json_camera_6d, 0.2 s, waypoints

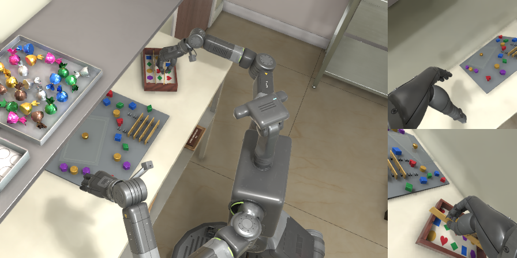R -130 -262 2001, -22 62 76, -97 -9 -20, 0, tips 15 40 124, 24 54 125, 7 53 126, -10 43 56, -22 42 51. L -274 191 1386, -15 46 87, 81 57 -16, 96, tips 15 12 123, 21 -106 124, 4 -106 125, -13 -107 122, -28 -104 102. Base. Camera 1495, 13 -62 -77
{"right": {"position": [-0.130, -0.262, 2.001], "rotation": [0.055, 0.781, -0.623, -0.975, -0.093, -0.204], "gripper": 0.000, "thumb": [0.015, 0.040, 0.124], "index": [0.024, 0.054, 0.125], "middle": [0.007, 0.053, 0.126], "ring": [-0.010, 0.043, 0.056], "little": [-0.022, 0.042, 0.051]}, "left": {"position": [-0.274, 0.191, 1.386], "rotation": [0.571, -0.681, 0.458, 0.808, 0.566, -0.164], "gripper": 0.096, "thumb": [0.015, 0.012, 0.123], "index": [0.021, -0.106, 0.124], "middle": [0.004, -0.106, 0.125], "ring": [-0.013, -0.107, 0.122], "little": [-0.028, -0.104, 0.102]}, "base": [0.000, 0.000, 0.000]}

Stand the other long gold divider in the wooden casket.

{"right": {"position": [-0.127, -0.277, 2.032], "rotation": [0.098, 0.786, -0.610, -0.972, -0.057, -0.229], "gripper": 0.000, "thumb": [0.017, 0.052, 0.120], "index": [0.022, 0.048, 0.123], "middle": [0.006, 0.046, 0.122], "ring": [-0.010, 0.043, 0.056], "little": [-0.021, 0.041, 0.052]}, "left": {"position": [-0.275, 0.192, 1.386], "rotation": [0.569, -0.682, 0.460, 0.809, 0.564, -0.166], "gripper": 0.096, "thumb": [0.015, 0.012, 0.123], "index": [0.021, -0.106, 0.124], "middle": [0.004, -0.106, 0.125], "ring": [-0.013, -0.107, 0.122], "little": [-0.028, -0.104, 0.102]}, "base": [0.000, 0.000, 0.000]}
